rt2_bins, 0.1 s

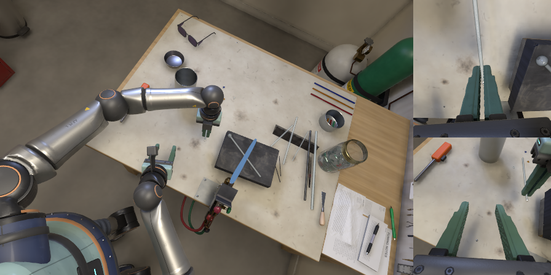R 393 281 908, 37 65 -66, 90 -43 8, 44. L 562 317 831, 2 -14 -99, 87 -49 8, 4. Camera 340 54 1644, 25 28 -93, 93 -34 15

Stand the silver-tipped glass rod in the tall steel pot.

0 128 128 128 128 128 128 116 132 131 140 118 125 137 255
